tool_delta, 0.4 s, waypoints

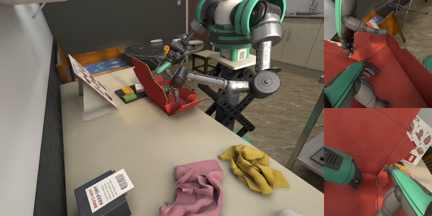R -23 420 912, 8 99 -8, -99 7 -15, 96, tips 15 -36 106, 21 130 107, 3 133 106, -13 131 104, -31 125 83. L 13 481 807, -2 100 1, 57 2 -82, 83, tips 15 2 124, 21 -96 126, 4 -95 125, -12 -96 122, -28 -97 106. Base. Camera 1298, -4 54 84, 100 8 0

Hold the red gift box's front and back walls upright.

R495485509503499496500t501500499i500499501m500492505r500500500l501500501 L500501511499501499502t501499501i500500500m499491501r500500500l500500501 B500500500
